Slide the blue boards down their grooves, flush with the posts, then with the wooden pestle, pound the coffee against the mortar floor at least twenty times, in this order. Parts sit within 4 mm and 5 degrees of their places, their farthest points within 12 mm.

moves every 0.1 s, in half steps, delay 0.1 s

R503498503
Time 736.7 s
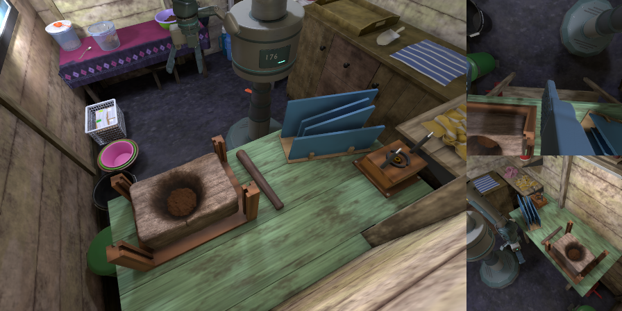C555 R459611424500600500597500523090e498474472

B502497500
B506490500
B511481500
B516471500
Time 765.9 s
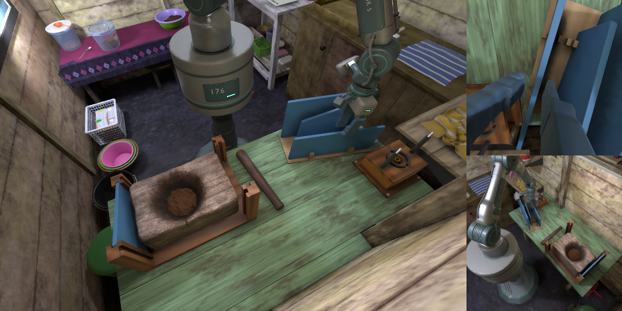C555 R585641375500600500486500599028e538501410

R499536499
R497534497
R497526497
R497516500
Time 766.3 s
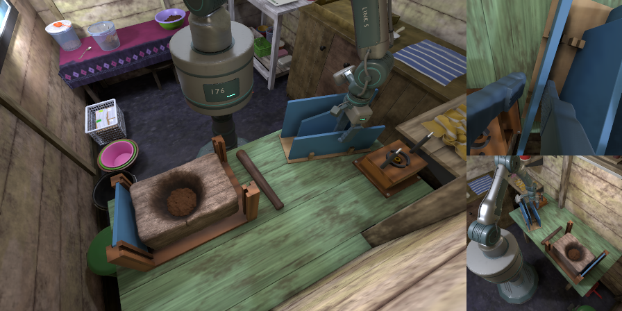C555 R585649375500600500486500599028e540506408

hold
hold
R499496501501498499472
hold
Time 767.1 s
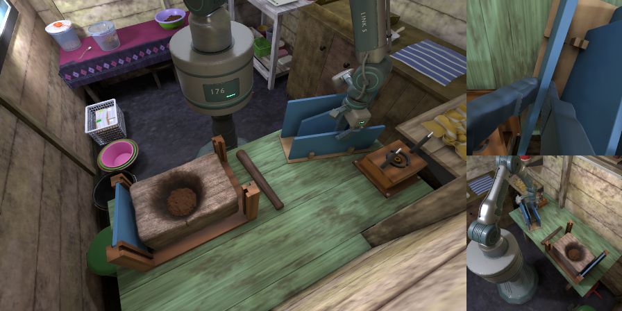C555 R585651374501600501486499599009e541508407

hold
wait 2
R497484503
R497468503
R499440501
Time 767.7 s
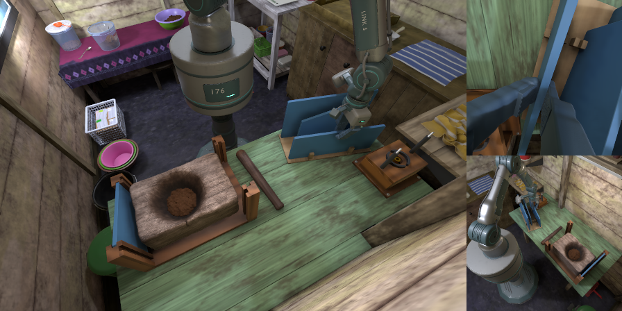C555 R585649374501600501486499599009e541507407

R499416501
R499398501
R499390501
R500388500
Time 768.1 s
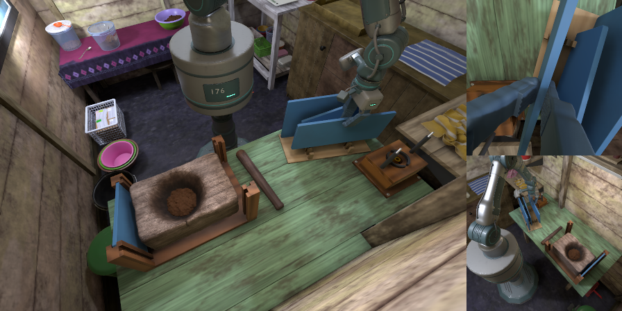C555 R585631375501600501486499599009e535497411

R499390499
R499390499
R497390500
R493390501500502500500
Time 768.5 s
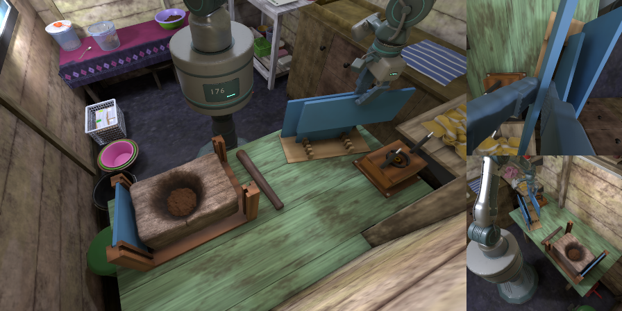C555 R585607374501600501486499599009e526485418

R484394501500504500500
R466406501500510500500
R443424500500518500500
R419454501500526500500
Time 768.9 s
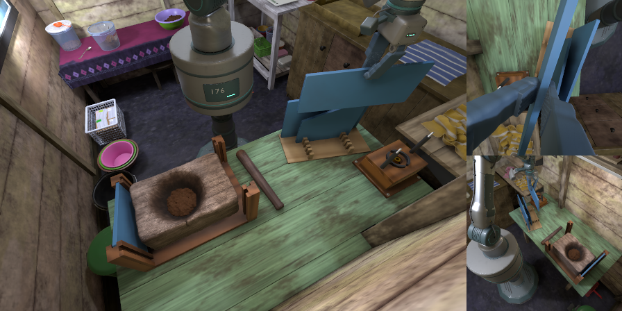C555 R580586374501600501492499600009e516476424

R402482500500530500500
R395506501501532501500
R394518500501534501500
R398524499500536503500
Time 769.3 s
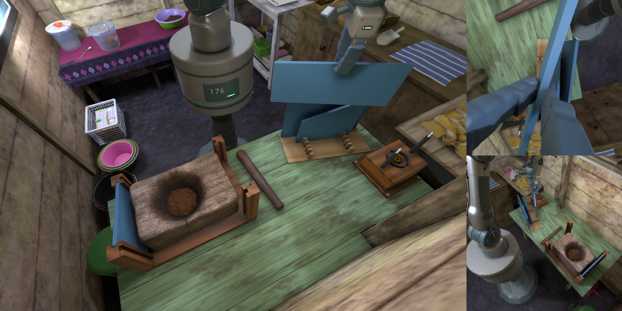C555 R559584374501600501515499599009e503469429

R401524496500536503500
R408522495501536501500
R415518494500536500500
R422514493499536501500
